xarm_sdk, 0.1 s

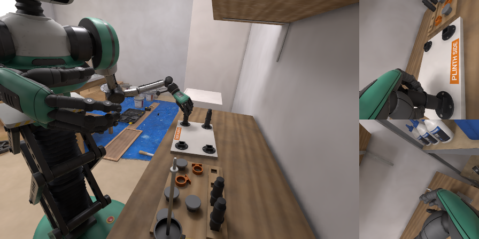R 458 -53 410, 17 99 -2, 91 -17 -39, 96, tips 15 -12 123, 21 106 124, 4 106 125, -13 107 122, -28 104 102. L 220 624 98, 27 29 -92, -93 33 -17, 25, tips 8 -30 123, 21 -68 125, 4 -71 127, -13 -62 121, -28 -64 109. Base. Camera 748 -215 503, -51 75 -42, 80 59 9
right.set_servo_cartesian([458.4, -53.0, 410.0, -93.7, -67.2, -6.4])
right.set_gripper_position(850)
right.move_thumb(15.0, -12.0, 123.1)
right.move_index(21.1, 105.7, 124.2)
right.move_middle(4.0, 106.3, 125.3)
right.move_ring(-12.5, 106.7, 121.6)
right.move_little(-28.1, 104.4, 102.2)
left.set_servo_cartesian([220.2, 623.7, 98.4, -169.5, 21.2, -105.8])
left.set_gripper_position(219)
left.move_thumb(8.4, -29.7, 122.7)
left.move_index(21.0, -68.1, 125.3)
left.move_middle(4.5, -70.7, 126.8)
left.move_ring(-12.8, -61.5, 121.3)
left.move_little(-27.9, -64.3, 109.0)
base.move(0.0, 0.0, 0.0)

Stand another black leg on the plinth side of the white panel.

right.set_servo_cartesian([458.8, -52.3, 409.9, -93.8, -67.2, -6.3])
left.set_servo_cartesian([219.8, 624.0, 88.6, -169.6, 20.9, -105.9])
left.set_gripper_position(88)
left.move_thumb(11.6, -44.0, 118.8)
left.move_index(21.1, -59.8, 123.2)
left.move_middle(4.2, -63.3, 125.1)
left.move_ring(-12.7, -61.1, 121.2)
left.move_little(-27.8, -64.3, 109.0)
base.move(0.1, 0.0, 0.0)
